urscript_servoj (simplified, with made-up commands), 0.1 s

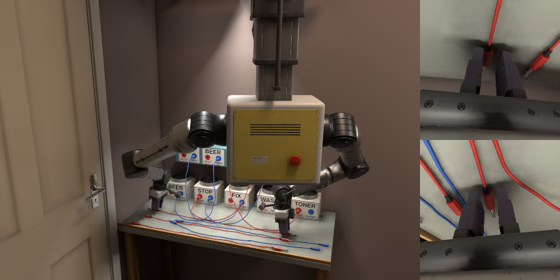R joints 54 28 -111 112 -133 79 28, 281 -101 30, -4 -12 -99, 94 -34 1, 21. L joints 37 55 -63 73 54 -64 90, 490 510 34, 7 20 -98, -93 37 0, 21. Torso joints 537. Base. Camera -1231 137 838, 96 6 -26, 6 -100 -1
right: servoj([0.9361, 0.4859, -1.9337, 1.9615, -2.3284, 1.3746, 0.4820])
right: rq_move(199)
left: servoj([0.6384, 0.9648, -1.0924, 1.2742, 0.9441, -1.1180, 1.5707])
left: rq_move(199)
set_torso([0.537])
set_base([0.000, 0.000, 0.0000])

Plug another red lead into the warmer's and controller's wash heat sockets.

right: servoj([0.9183, 0.4776, -1.9394, 1.9337, -2.3435, 1.3579, 0.4781])
left: servoj([0.6356, 0.9348, -1.0917, 1.2180, 0.9404, -1.0880, 1.5487])
set_base([0.000, 0.000, 0.0001])
